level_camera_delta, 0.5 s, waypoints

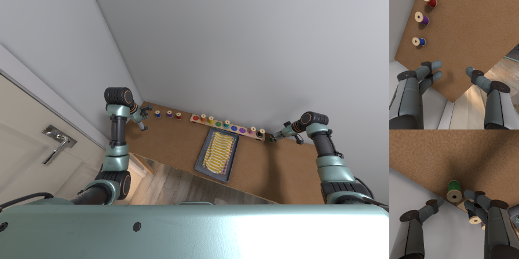R 490 674 400, -12 97 23, -89 0 -45, 38, tips 0 -28 146, 12 27 146, -12 27 146. L -264 559 419, 6 97 22, 25 20 -95, 44, tips 0 31 146, 12 -30 146, -12 -30 147. Base. Head 0 56. Camera 732, 0 83 56, 100 0 0

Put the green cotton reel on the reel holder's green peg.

R499519500500500500501t500500500i500500500m500499500 L500500500t500501500i500500500m500500500 B500500500
